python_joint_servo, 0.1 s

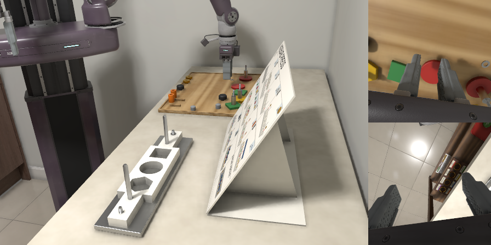R joints -16 3 11 125 0 41 16, 331 -109 311, 0 0 -100, 0 100 0, 94. L joints 92 49 30 72 1 29 -38, 50 630 65, 1 -1 -100, -82 58 -1, 28. Torso joints 839. Base. Camera 1194 50 465, -86 29 -42, 35 94 -6
right.servo_j([-0.279, 0.050, 0.193, 2.190, 0.002, 0.710, 0.277])
right.gripper.move(0.094)
left.servo_j([1.600, 0.858, 0.532, 1.256, 0.026, 0.503, -0.669])
left.gripper.move(0.028)
torso.move(0.839)
base.move(0.000, 0.000, 0.000)

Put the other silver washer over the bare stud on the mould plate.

right.servo_j([-0.280, 0.050, 0.193, 2.190, 0.000, 0.710, 0.280])
left.servo_j([1.687, 0.984, 0.442, 1.104, 0.009, 0.612, -0.740])
